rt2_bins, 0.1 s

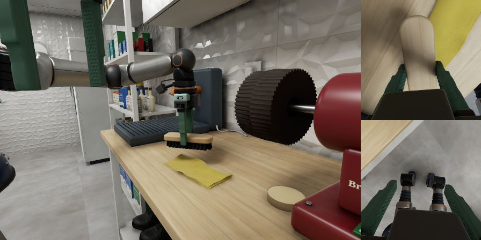R 409 41 1108, 0 0 -100, 0 -100 0, 80. L 430 441 926, 1 1 -100, -10 -100 -1, 45. Camera 582 -139 1100, -28 94 -19, 96 28 -4

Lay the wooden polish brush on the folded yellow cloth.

0 128 128 128 128 128 128 0 130 123 122 129 128 124 129
